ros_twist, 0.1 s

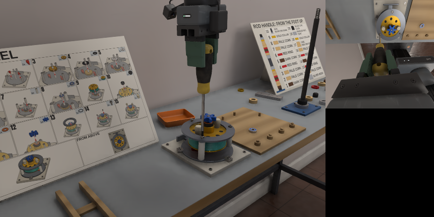R 437 316 995, -5 0 -100, 9 -100 -1, 31. Base. Camera 57 778 1119, 68 -63 -36, -68 -73 -1

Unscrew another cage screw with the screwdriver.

twist: {linear: {x: 0.000, y: 0.000, z: 0.000}, angular: {x: -0.02, y: 0.01, z: 0.38}}
gripper: {position: 0.021}
cmd_vel: {linear: {x: 0.000, y: 0.000}, angular: {z: 0.00}}
